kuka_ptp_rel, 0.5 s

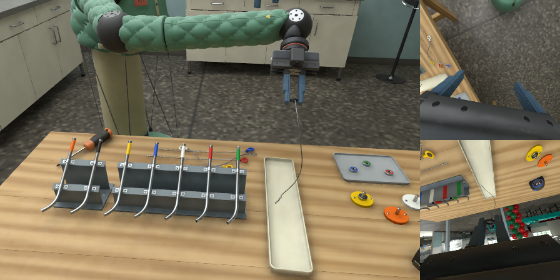R joints 84 31 -76 63 30 -93 84, 1097 -402 239, 41 -65 -64, 84 54 0, 21. L joints 107 18 -88 84 -75 98 -113, 814 -66 384, 0 0 -100, 0 100 0, 110. Torso joints 638. Camera 1365 -1078 568, -51 67 -54, 79 62 2

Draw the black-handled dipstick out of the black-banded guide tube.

R: GRIP(0.4)
